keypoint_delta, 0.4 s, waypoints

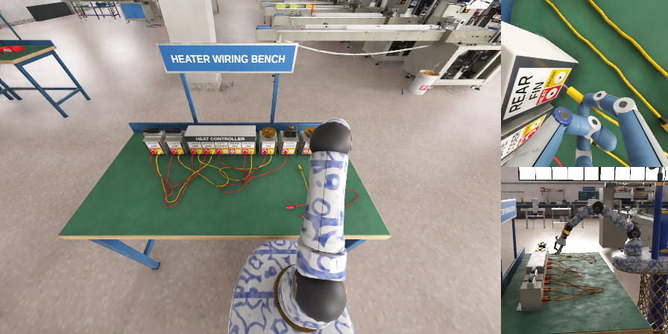R 356 661 653, 1 89 45, 1 45 -89, 13, tips 0 27 99, 8 2 142, -9 3 144. Base. Head 0 49. Camera 711, 0 75 66, 100 0 0

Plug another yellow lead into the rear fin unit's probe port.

R500502502500504488500493512t500500500i490498494m511498494 B500500500
